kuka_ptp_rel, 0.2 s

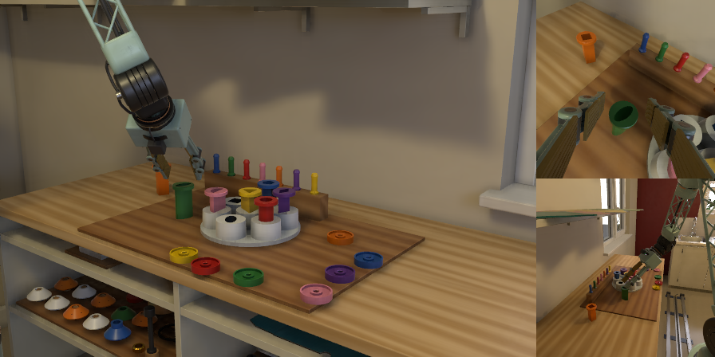R joints 63 22 131 64 52 -146, 483 -359 1016, 62 35 -70, 50 -87 1, 70. Torso joints 43. Base. Camera -573 -1493 1423, 75 61 -27, 63 -78 0

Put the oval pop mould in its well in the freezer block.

; hold
